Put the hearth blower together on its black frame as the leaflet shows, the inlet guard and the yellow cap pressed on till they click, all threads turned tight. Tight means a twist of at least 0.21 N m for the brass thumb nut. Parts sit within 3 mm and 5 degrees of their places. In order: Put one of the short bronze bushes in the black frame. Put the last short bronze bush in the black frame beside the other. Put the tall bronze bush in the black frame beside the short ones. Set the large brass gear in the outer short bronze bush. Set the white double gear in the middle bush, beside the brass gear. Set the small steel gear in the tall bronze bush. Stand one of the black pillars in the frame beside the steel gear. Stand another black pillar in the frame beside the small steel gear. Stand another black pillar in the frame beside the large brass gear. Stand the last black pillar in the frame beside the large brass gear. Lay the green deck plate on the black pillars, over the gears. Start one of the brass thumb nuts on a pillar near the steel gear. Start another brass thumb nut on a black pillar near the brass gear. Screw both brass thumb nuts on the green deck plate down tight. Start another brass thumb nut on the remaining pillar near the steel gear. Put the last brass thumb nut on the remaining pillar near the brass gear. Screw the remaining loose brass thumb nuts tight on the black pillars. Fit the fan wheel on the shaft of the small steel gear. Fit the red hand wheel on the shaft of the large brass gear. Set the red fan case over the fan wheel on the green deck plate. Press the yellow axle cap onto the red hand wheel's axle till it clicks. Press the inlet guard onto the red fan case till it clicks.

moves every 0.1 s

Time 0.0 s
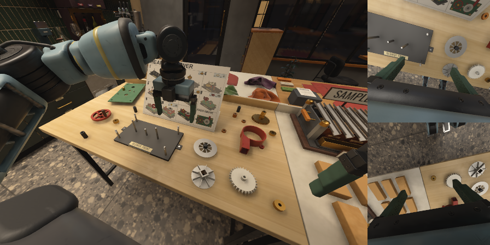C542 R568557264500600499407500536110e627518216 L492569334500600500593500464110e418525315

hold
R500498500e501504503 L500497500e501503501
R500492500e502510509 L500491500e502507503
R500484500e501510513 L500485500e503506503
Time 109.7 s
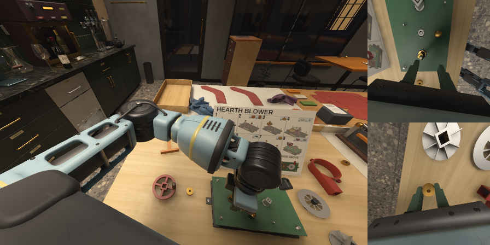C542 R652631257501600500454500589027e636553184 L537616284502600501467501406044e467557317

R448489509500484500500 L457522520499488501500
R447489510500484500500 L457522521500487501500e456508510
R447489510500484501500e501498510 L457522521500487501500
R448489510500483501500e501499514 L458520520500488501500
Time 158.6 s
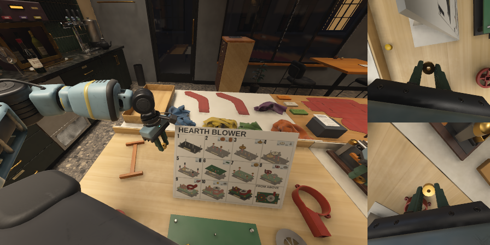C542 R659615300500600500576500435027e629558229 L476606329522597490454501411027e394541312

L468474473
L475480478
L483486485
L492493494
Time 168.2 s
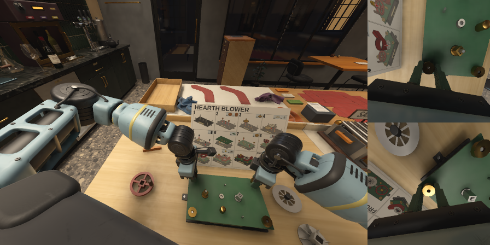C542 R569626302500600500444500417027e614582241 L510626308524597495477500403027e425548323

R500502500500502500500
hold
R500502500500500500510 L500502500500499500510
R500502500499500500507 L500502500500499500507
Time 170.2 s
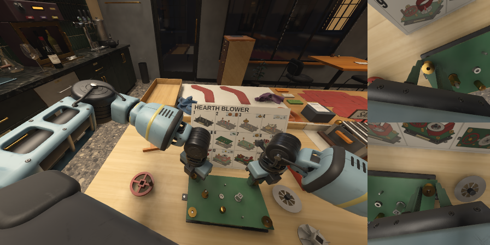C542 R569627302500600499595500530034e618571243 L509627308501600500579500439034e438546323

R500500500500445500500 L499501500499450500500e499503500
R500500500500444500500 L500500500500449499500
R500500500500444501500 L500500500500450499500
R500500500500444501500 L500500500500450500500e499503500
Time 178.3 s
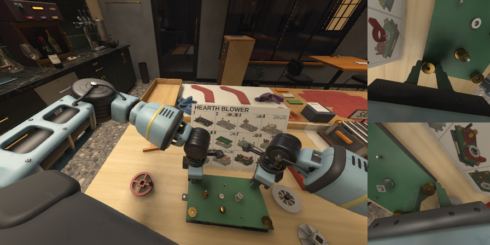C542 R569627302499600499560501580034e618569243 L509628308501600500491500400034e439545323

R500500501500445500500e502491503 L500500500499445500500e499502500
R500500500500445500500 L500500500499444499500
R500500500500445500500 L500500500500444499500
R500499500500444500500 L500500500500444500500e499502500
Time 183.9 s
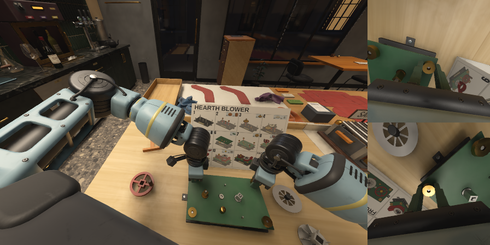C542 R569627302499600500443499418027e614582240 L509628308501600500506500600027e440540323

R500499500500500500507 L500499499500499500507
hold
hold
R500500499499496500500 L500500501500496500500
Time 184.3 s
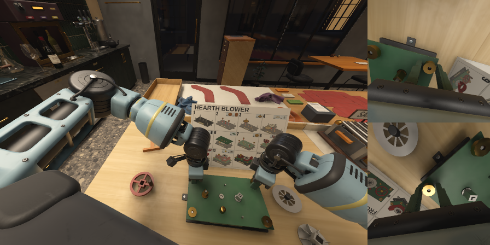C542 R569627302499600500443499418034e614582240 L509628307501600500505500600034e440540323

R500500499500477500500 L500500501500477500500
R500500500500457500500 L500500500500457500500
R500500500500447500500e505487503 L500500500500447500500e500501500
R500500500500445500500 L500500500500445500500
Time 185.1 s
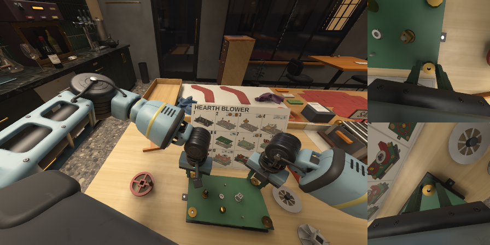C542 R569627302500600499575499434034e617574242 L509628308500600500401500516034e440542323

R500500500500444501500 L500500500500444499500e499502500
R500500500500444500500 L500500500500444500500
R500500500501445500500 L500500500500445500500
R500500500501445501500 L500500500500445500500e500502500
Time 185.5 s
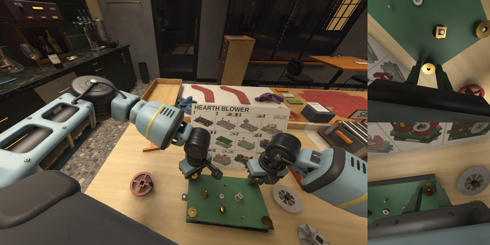C542 R569627302500600499600501510034e617571242 L509628308501600500421500439034e439544323

R500500500500444500500 L500500500500445500500
R500499500500444500500 L500500500500445500500e500501500
R500500500500445500500 L500500500500444499500
R500500500500445500500 L500499500500444499500
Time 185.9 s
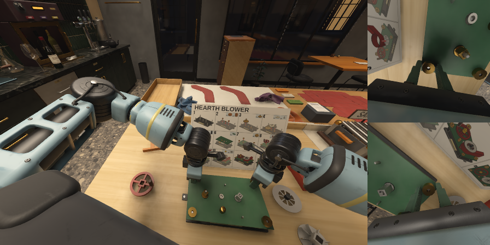C542 R569627302500600499560501580034e618569243 L509628308501600500491500400034e439544323

R500500500500445500500 L500500500499445500500e500502500
R500499500500445501500 L500500500500445500500
R500500500500445500500 L500500500500445500500
R500500500500444500500 L500500499500445499500e499504500
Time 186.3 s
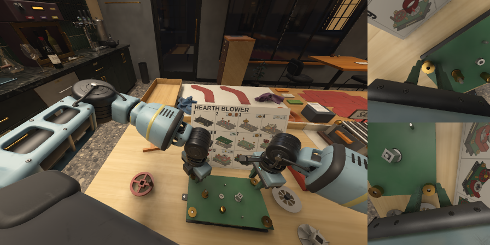C542 R569627302500600499483501599034e618566243 L509628308500600500567500426034e439546323

R499500500500444500500 L499500500500444499500
R500500500500445500500 L499500500500444500500
R500500500500445500500e501491502 L500501500500445500500e499503500
R500500500500444500500 L501500501500445499500
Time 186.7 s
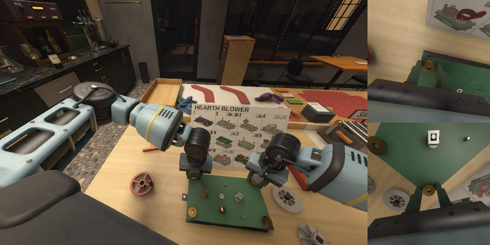C542 R569627302500600499416500554034e619563244 L509628308500600500600500498034e438548323

R500500500500445501500 L500500500500445499500e498503500
R500500500500444500500 L500500500500444500500
R500500500500445500500 L500500500500445500500e499503500
R500500500500449500500 L500500500500448499500
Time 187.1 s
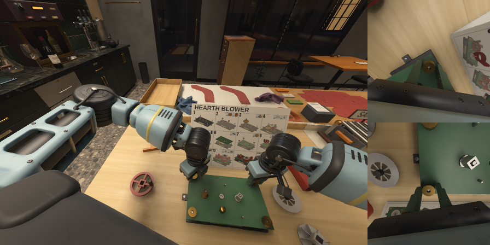C542 R569627302499600499403499476034e619561245 L509628308500600500570500572034e437549323

R500499500500467500500 L500500500500467499500
R500500500500488500500 L500500500500488500500
L500500500
R500500500500500500483 L500500500500500500483
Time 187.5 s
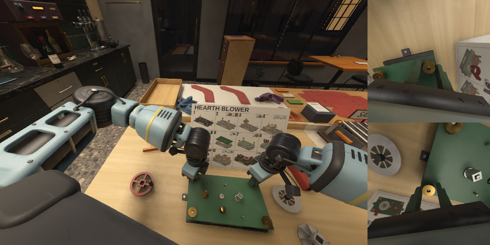C542 R569627302499600499410499457032e619560245 L509628308501600500554500584034e437550323

hold
hold
hold
R500500500500504500500 L500500499500504500500
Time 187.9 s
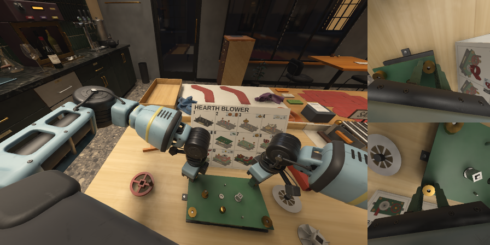C542 R569627302499600499409499458027e619560245 L509628308501600500554499584027e437550323

R500500500500523500500 L500500499500523500500
R500500500500544500500 L500500499500544500500e502494500
R500500500500554500500 L500500499500554501500
R500500500500555500500 L500500499500555501500
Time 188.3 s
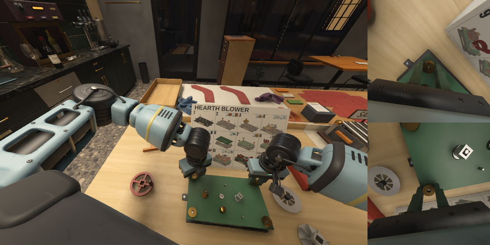C542 R569627302499600499402500520027e619562244 L509628308501600500593499536027e437549323

R500500500500555500500 L500500500500555500500e502495500
R500500500500555500500e500502500 L500500500500556501500
R500500500499556500500 L500500500500556501500
R500499500499556500500 L500500500500556501500
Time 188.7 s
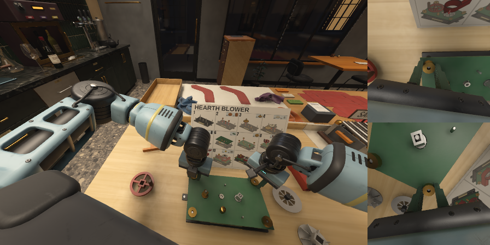C542 R569627302499600499448500585027e619564244 L509628308501600500590499456027e438547323

R500499500500555500500 L500500500500555501500e502495500
R500499500500556500500 L500500499500556501500
R500499500500555500500 L500500499500555501500
R500499500500555500500 L501500499500555501500e503495500
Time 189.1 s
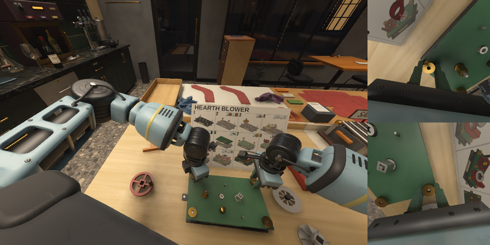C542 R569627302499600500516501599027e619566243 L509628308501600500538499408027e438546323

R500499500500556500500 L501500499501556500500
R500499500499556500500 L501499499501556500500
R500499500499555500500 L501499499500556500500e502496500
R500499500500556500500e499503500 L501499499500556500500
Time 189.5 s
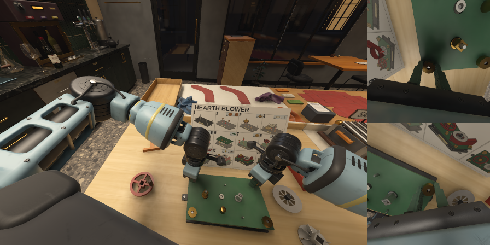C542 R569627302500600499589501546027e618569243 L509627308501600500449500414027e439544323

R500499500500556500500 L501499499501556500500
R500499500500556500500 L501499499501556500500
R500499500500555500500 L501499499501555500500e502496500
R500499500500555500500 L501499499500555500500
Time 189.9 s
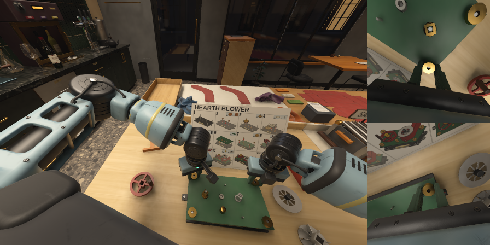C542 R569627302500600499597500476027e617572242 L509628308501600500405501469027e439543323

R500499500500555500500 L501499499500556500500e504496499
R500499500500555500500 L500499499500556500500
R500499500500556500500 L500499499501556501500
R500499500500556500500 L500499499501555501500e503497500
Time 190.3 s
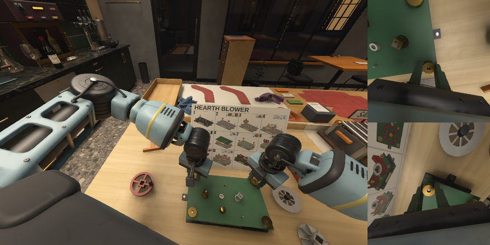C542 R569627302500600500539500408027e616576241 L509628308501600500418501557027e440542323

R500499500499556500500 L500499499500555501500
R500499500499555500500e497506500 L500499499500555501500e502496500
R500499500500555500500 L500499499500555501500
R500499500500552500500 L500499499500552501500e501496500
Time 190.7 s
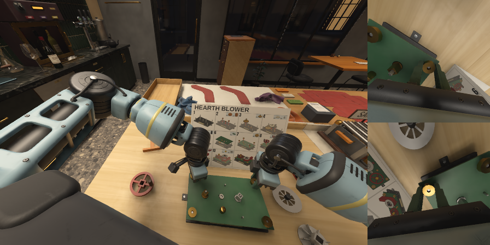C542 R569627302499600500460499409027e615579241 L509628308501600500485500599027e440541323

R500499500500533500500 L500499499500533500500
L500499499500512500500
hold
hold
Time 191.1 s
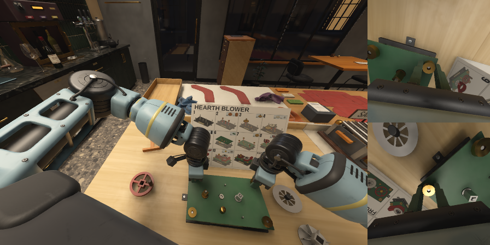C542 R569627302499600500443499418027e614581240 L509628308501600500505500600027e440540323

R500499500500500500510 L500499499500500500510
R500499500500500500507 L500499499500500500507
hold
hold
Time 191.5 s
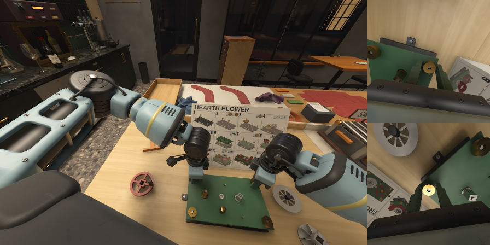C542 R569627302499600500443500418034e615581241 L509627307501600500506500600034e440540323

R500500499499487500500 L500500501500487500500
R500500499500466500500 L500500501500465500500
R500500500500451500500 L500500500500450500500e500500500
R500500500500445500500 L500500500500446500500
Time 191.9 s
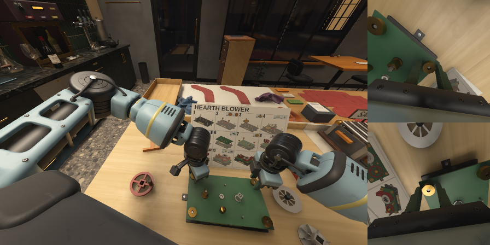C542 R569627302500600499492499400034e615579241 L509627308501600500454501589034e440541323

R500500500500444500500 L500500500500445500500
R500500500500444500500 L500500500500444500500e499501500
R500500500500445500500 L500500500500445500500
R500500500500445500500 L500500500500445500500
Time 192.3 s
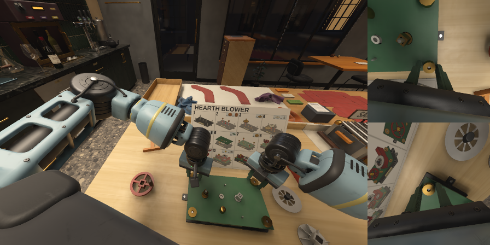C542 R569627302500600499568499426034e616575242 L509628308500600500404500527034e440542323

R500501500500445501500 L500501500500445500500e498502501
R500499501500444501500 L500499500500444499500
R500499500500444500500e503489502 L500499499500444500500
R500499500501445500500 L500499500500444500500
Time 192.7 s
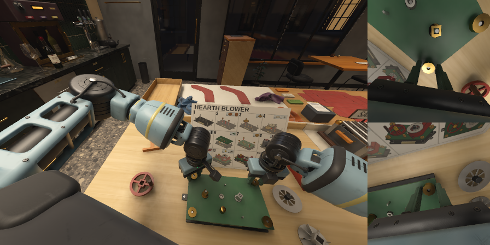C542 R569627302500600499600500500034e617571243 L509627308500600500415500447034e439543323

R500500500500445500500 L500501500500445500500e500501500
R500501500500444500500 L500501500500445500500
R500500500500445501500 L500499500500445500500
R500500500500445501500 L500500500500445499500e498502500
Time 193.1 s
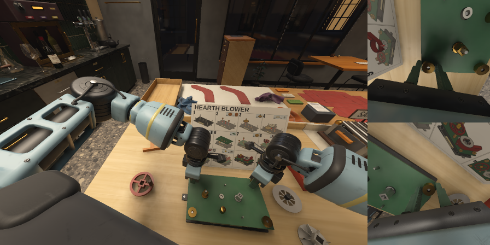C542 R569627302499600499568501573034e618568243 L509627308500600500481500402034e439544323

R500499500500445500500 L500500500500445499500
R500500500500445500500 L500500500500444500500
R500500500500445500500 L500501500499444500500e500503500
R500500501500444500500 L500500500500445499500
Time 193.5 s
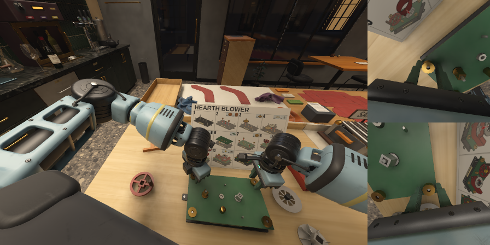C542 R569627302500600499493501600034e618566244 L509628308501600500559500419034e439546323

R500500500500444500500 L500499500500445500500
R500500500500445501500 L500500500500444500500e500504500
R500499500500445501500 L500500501500444500500
R500500500500445500500 L500500500500445499500e498503500
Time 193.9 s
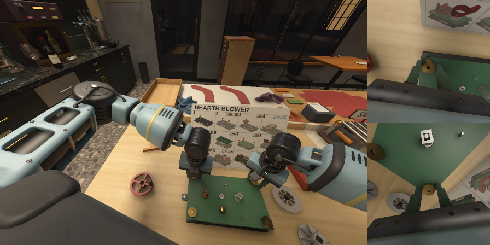C542 R569627302499600499422500563034e619564244 L509628308500600500599500489034e438547323

R500500500500445500500 L499500500500445499500
R500500500500444500500 L500500500500445499500e498503500
R500500500500444500500 L500500500500445500500
R500500500500445500500 L500500500500445500500
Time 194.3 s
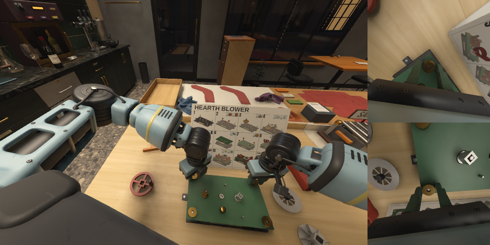C542 R569627302500600499401500485034e619562245 L509628308500600500576500565034e437549323

R500500500500457500500e501493501 L500500500500457500500e499503500
R500500500500478500500 L500500500500478499500
hold
hold
